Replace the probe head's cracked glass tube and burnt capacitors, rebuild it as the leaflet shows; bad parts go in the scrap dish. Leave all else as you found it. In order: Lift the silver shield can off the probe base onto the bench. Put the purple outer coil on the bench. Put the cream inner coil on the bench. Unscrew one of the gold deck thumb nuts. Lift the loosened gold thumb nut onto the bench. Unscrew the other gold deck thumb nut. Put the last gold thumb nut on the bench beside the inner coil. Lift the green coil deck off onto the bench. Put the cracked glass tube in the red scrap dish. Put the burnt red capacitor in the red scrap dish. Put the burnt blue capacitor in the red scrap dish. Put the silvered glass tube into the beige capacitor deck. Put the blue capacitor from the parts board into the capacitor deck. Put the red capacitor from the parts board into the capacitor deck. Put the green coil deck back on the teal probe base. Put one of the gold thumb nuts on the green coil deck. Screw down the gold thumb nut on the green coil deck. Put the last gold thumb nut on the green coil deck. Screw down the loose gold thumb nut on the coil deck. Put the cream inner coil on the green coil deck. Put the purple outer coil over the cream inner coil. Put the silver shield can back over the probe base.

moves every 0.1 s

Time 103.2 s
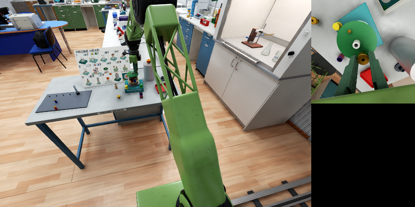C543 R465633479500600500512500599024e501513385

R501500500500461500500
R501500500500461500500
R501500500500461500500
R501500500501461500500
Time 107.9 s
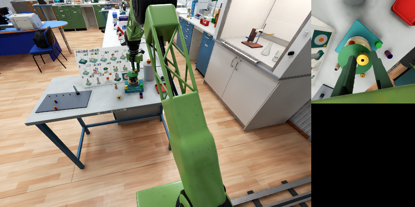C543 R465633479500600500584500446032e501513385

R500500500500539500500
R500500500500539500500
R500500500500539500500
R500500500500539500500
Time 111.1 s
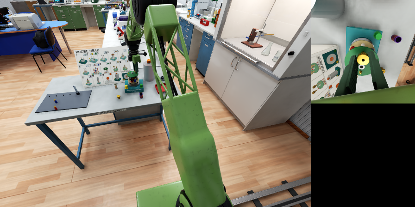C543 R465633479500600500556500417024e501513385

R500500500500461500500
R501500500500461500500
R501500500500460500500
R501500500500460500500
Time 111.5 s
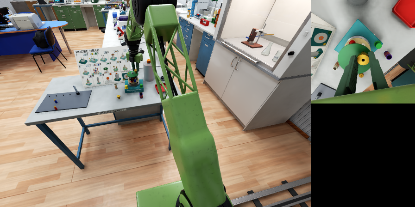C543 R465633480500600500593500464024e501513385

R500500499500461500500
R501500499500461500500
R501500499500461500500
R501500499500461500500
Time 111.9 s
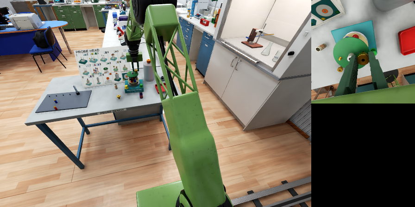C543 R465633480500600500597500523024e501513385

R501500499500461500500
R501500499500461500500
R501500500500461499500
R501500500500461499500
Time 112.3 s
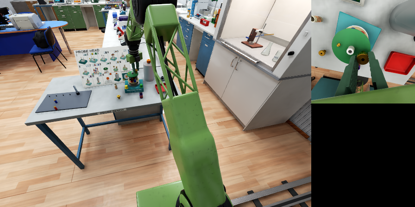C543 R465633479500600500573500569023e501513385

R500500500500461500500
R500500500500461500500
R500500500500461500500
R501500500500460500500
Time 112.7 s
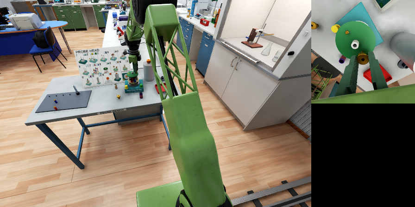C543 R465633479500600500514500599023e501513385

R501500500500460500500
R500500500500461500500
R500500500500461500500
R500500500500461500500
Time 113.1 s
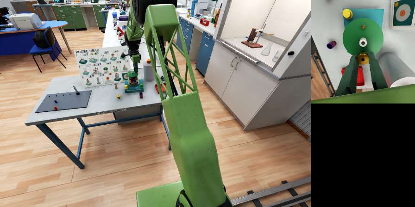C543 R465633479500600500455500589023e501513385

R500500500500461500500
R500500500500461500500
R501500500500461500500
R501500499500461500500
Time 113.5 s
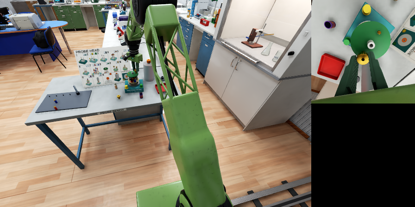C543 R465633480500600500416500554023e501513385

R501500499500461500500
R500500499500462500500
R501500499500474500500
R501500499500490500500
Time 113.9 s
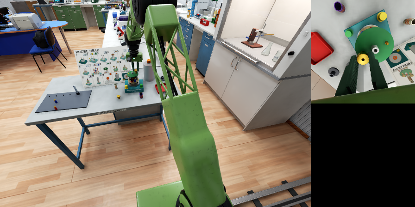C543 R465633480500600500400500504023e501513385

hold
hold
R500500500500500500500
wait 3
R500500500500500500510
hold
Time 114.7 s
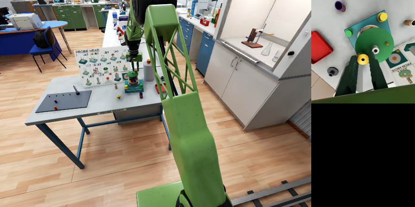C543 R465633480500600500400500503025e501513385

hold
hold
R500500500500504500500
R501500500500518500500
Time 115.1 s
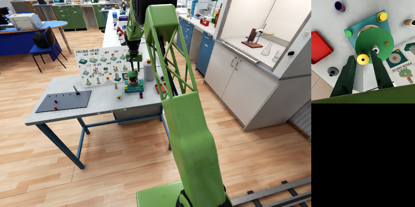C543 R465633480500600500400500506033e501513385

R501500499500532500500
R501500499500538500500
R500500500500539500500
R500500501500539500500
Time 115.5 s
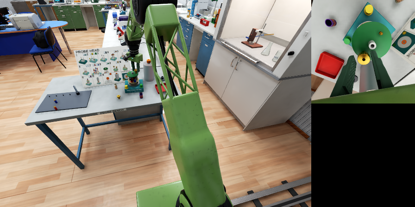C543 R465633479500600500417500556033e501513385

R500500500500539500500
R500500500500539500500
R500500500500539500500
R500500500500539500500
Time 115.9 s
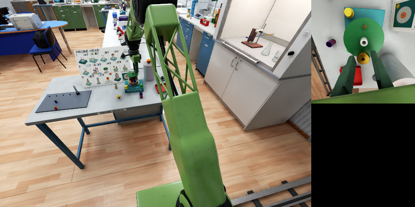C543 R465633480500600500457500590033e501513385

R500500500500539500500
R500500500500539500500
R500500500499539500500
R500500500500539500500
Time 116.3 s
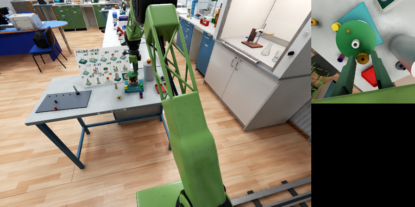C543 R465633479500600500523500597033e501513385

R500501500500539500500
R500500500500539500500
R500500500500539500500
R500500500500539500500
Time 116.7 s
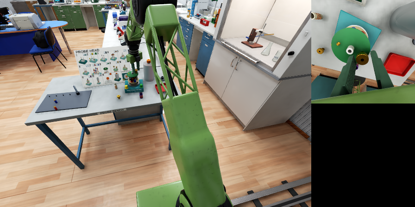C543 R465633479500600500574500567033e501513385

R500499500500539500500
R500500500500539500500
R500500500500539500500
R500500500500539500500
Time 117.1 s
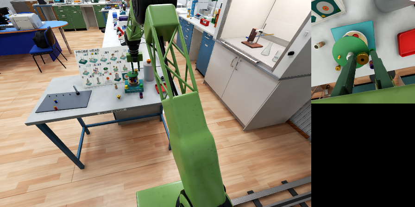C543 R465633479500600500599500513033e501513385

R500500500500539500500
R500500500500539500500
R500500500500539500500
R500500500500539500500
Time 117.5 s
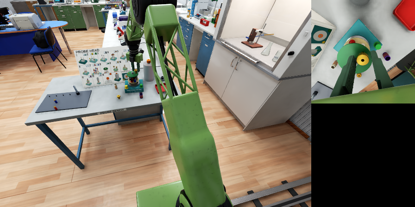C543 R465633479500600500589500455033e501513385

R500500500500539500500
R500500500500539500500
R500500500500540500500
R500500500500540500500
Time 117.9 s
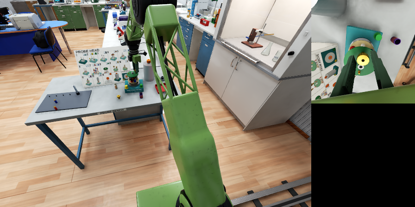C543 R465633479500600500547500412033e501513385

R500500500500539500500
R500500500500538500500
R500500500500525500500
R500500500500509500500
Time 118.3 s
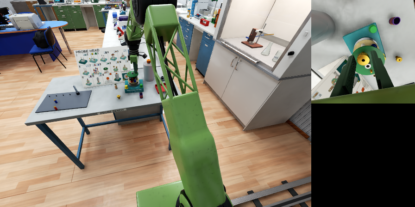C543 R465633480500600500498500400033e501513385

hold
R500499500
R500499500500500500485
R500500500
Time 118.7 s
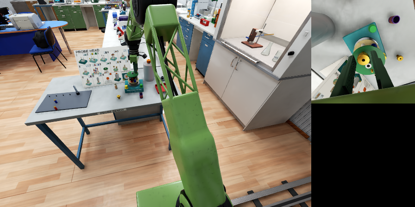C543 R465632479500600500496500400033e501513385

hold
hold
hold
hold
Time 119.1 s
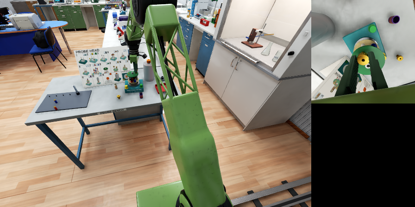C543 R465632479500600500496500400023e501513385

R500500500500494500495
R500500500500478500500
R500500500500466500500
R500500500500462500500
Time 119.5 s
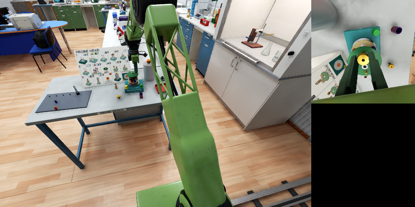C543 R465632479500600500525500403023e501513385

R500500500500461500500
R500500500500460500500
R500500499500460500500
R500500499500461500500
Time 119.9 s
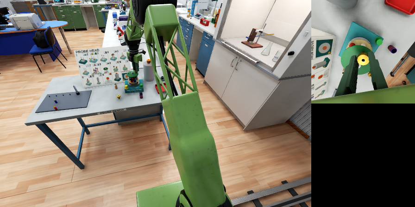C543 R465632480500600500581500441023e501513385

R500500499500461500500
R500500499500461500500
R501500499500461500500
R501500499500461500500
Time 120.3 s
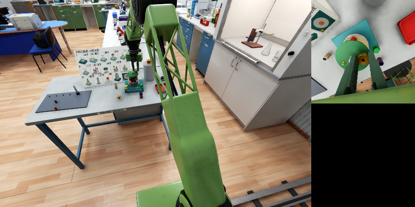C543 R465632480500600500599500490023e501513385

R501500499500461500500
R501500499499461500500
R501501499499461500500
R501501499500461500500
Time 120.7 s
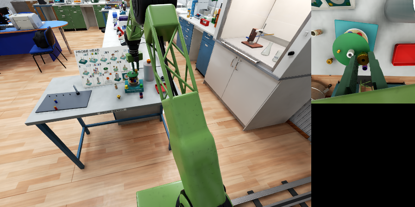C543 R465632480500600500584500554023e501513385

R501501499500461500500
R502501499500460500500
R502501499500460499500
R502501499500461499500
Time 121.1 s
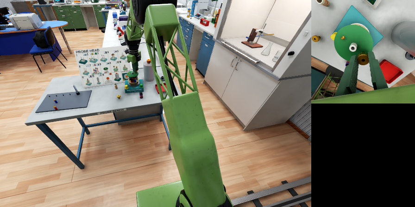C543 R465632480500600500538500593023e501513385

R502501499500461499500
R502501500500461499500
R502501500500461500500
R502501500500461500500
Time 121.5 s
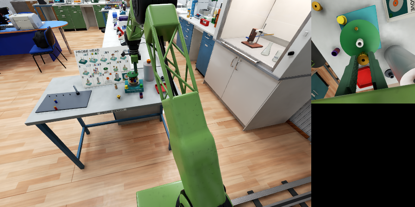C543 R465632479499600500486500599023e501513385

R502501500500461499500
R502501500500461499500
R502501501500461499500
R502501501500461500500
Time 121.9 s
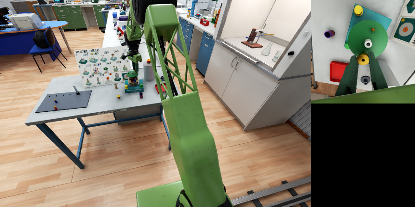C543 R465632479500600500427500568023e501513385

R502501501500461500500
R501501501501461500500
R501501501501461499500
R501501501500465499500
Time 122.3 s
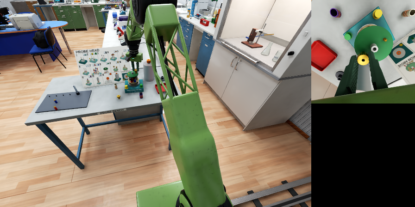C543 R465632479500600500401500516023e501513385

R501501501500479500500
hold
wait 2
R501500501
R501499501
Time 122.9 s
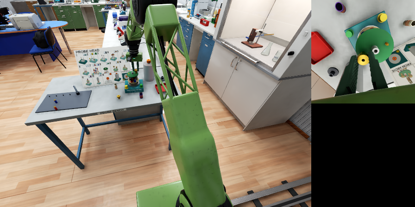C543 R465632479499600499400499504023e501513385

R501497501
R501496501
hold
hold
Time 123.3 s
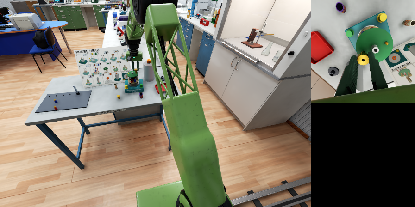C543 R465631479499600500400499504023e501513384

hold
R500491500
R498482499500502499500
R490480496500509500500
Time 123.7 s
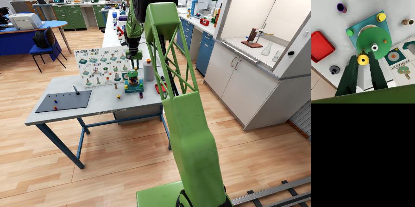C543 R465629479500600500400500504023e501512383

R480487492500517500500
R471499488500525500500
R465510486500531500500
R464518486500535500500
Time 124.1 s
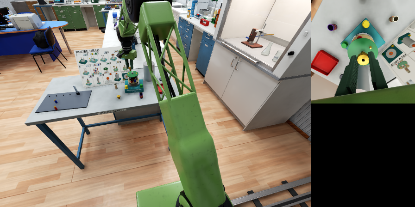C543 R455625475500600500406500534023e495511380

R464521485500536500500
R466525486500535500500
R468530487500535500500
R469531488500536500500
